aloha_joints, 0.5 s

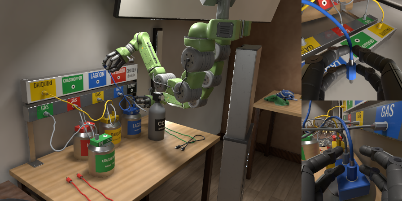R joints 24 10 7 69 125 -105 26, 576 -141 224, 46 89 3, 89 -46 4, 25, tips 18 -21 147, 18 21 146, -18 20 146, -18 -21 146. L joints -29 17 64 58 74 139 17, 617 121 489, 55 56 -62, 5 71 70, 2, tips 18 7 148, 18 -11 147, -18 -14 146, -18 13 146. Torso joints 789. Base. Camera -260 1429 767, 40 -87 -28, -90 -43 4
[-0.501, 0.291, 1.115, 1.007, 1.288, 2.425, 0.293, 0.02, 0.018, 0.007, 0.148, 0.018, -0.011, 0.147, -0.018, -0.014, 0.146, -0.018, 0.013, 0.146, 0.411, 0.172, 0.121, 1.196, 2.182, -1.826, 0.452, 0.20, 0.018, -0.021, 0.147, 0.018, 0.021, 0.146, -0.018, 0.020, 0.146, -0.018, -0.021, 0.146, 0.789, 0.000, 0.000, 0.000]

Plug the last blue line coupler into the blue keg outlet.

[-0.518, 0.324, 1.099, 0.963, 1.251, 2.471, 0.328, 0.00, 0.018, -0.012, 0.138, 0.018, 0.017, 0.134, -0.018, 0.008, 0.136, -0.018, -0.009, 0.136, 0.480, 0.163, 0.139, 1.214, 2.223, -1.920, 0.527, 0.27, 0.018, -0.025, 0.147, 0.018, 0.025, 0.146, -0.018, 0.025, 0.146, -0.018, -0.025, 0.146, 0.789, 0.000, 0.000, 0.000]
